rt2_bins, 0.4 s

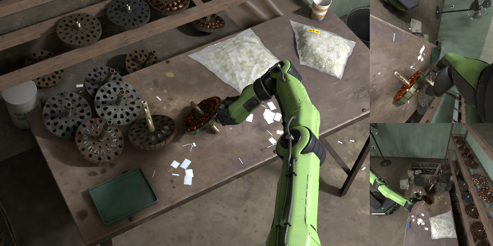R 318 -728 144, 75 -26 -61, 18 96 -20, 21, tips 15 22 124, 15 72 125, 6 43 74, -10 40 66. Camera 177 244 1447, 14 -56 -82, -96 -28 3

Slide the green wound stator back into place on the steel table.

0 138 124 136 164 136 87 198 128 128 128 128 128 128 128 128 128 128 128 128
